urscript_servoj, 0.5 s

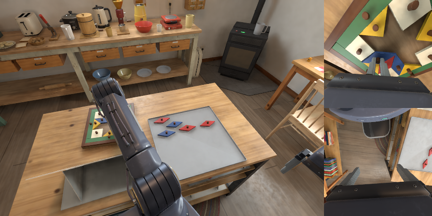R joints -45 24 -4 87 -13 83 45, 377 3 398, 0 0 -100, 0 100 0, 110. L joints 95 51 13 55 -23 46 40, 51 817 56, -10 18 -98, -89 -45 1, 12. Torso joints 588. Base. Head 62 46. Camera 9 72 803, 33 61 -72, 88 -47 0
servoj([-0.7918, 0.4174, -0.0743, 1.5245, -0.2322, 1.4400, 0.7783]) # right
rq_move(0) # right
servoj([1.6548, 0.8846, 0.2344, 0.9539, -0.4027, 0.8090, 0.7061]) # left
rq_move(227) # left
set_torso([0.588])
set_base([0.000, 0.000, 0.0000])
set_head([1.0774, 0.8020])

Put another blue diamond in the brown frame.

servoj([1.6497, 0.9086, 0.2309, 0.9306, -0.4029, 0.8078, 0.7048]) # left
rq_move(237) # left
set_base([0.000, 0.000, 0.0001])
